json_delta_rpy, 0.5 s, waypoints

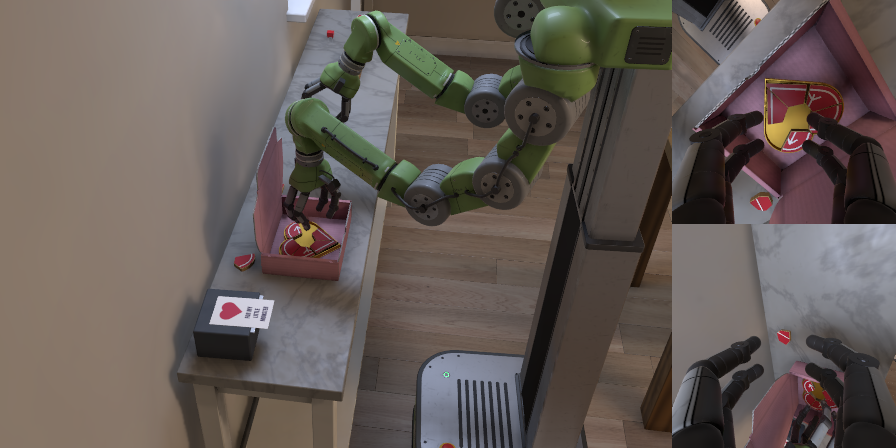R 521 -253 184, 48 6 -87, -87 10 -48, 50, tips 18 -33 147, 18 33 147, -18 33 147, -18 -33 146. L 505 -7 77, -3 3 -100, 70 71 0, 48, tips 18 33 146, 18 -31 147, -18 -31 147, -18 31 147. Base. Camera 321 1313 1154, 8 -77 -64, -100 -10 0

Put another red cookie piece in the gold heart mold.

{"right": {"position": {"x": 0.3, "y": 0.0, "z": -0.2}, "grip": 0.40, "thumb": {"thumb_x": 0.0, "thumb_y": -0.4, "thumb_z": 0.0}, "index": {"index_x": 0.0, "index_y": 0.1, "index_z": -0.1}, "middle": {"middle_x": 0.0, "middle_y": 0.1, "middle_z": -0.1}, "ring": {"ring_x": 0.0, "ring_y": 0.3, "ring_z": -0.1}}, "left": {"position": {"x": -5.6, "y": 13.5, "z": 11.6}, "rotation": {"roll": -1.4, "pitch": -0.9, "yaw": -37.0}, "grip": 0.40, "thumb": {"thumb_x": 0.0, "thumb_y": 1.0, "thumb_z": -0.1}, "index": {"index_x": 0.0, "index_y": -1.2, "index_z": -0.2}, "middle": {"middle_x": 0.0, "middle_y": -1.4, "middle_z": -0.1}, "ring": {"ring_x": 0.0, "ring_y": 1.8, "ring_z": -0.1}}, "base": {"forward": 0.2, "left": -0.1, "turn_left": 0.0}}
